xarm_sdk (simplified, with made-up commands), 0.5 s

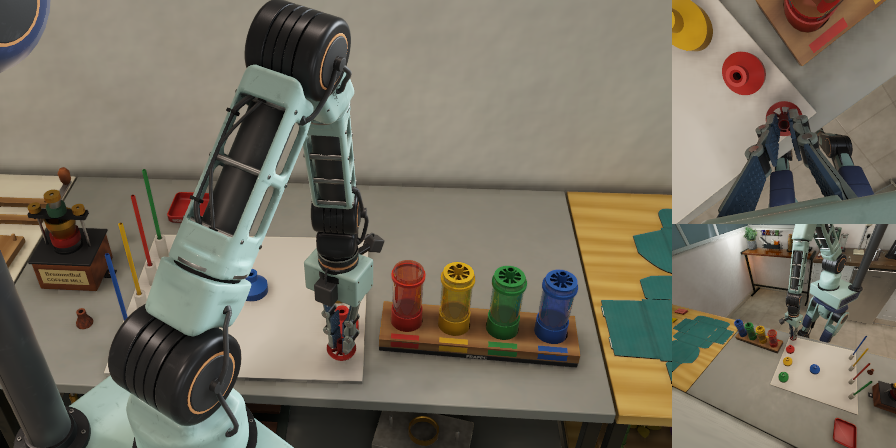R 400 90 73, 1 0 -100, 18 -98 0, 15. Base. Camera -258 -501 1058, 57 52 -64, 65 -76 -3
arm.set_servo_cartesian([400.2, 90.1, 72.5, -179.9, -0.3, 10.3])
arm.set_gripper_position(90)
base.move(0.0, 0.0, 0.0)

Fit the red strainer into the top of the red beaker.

arm.set_servo_cartesian([439.2, 80.7, 187.2, -180.0, -0.1, 8.3])
arm.set_gripper_position(66)
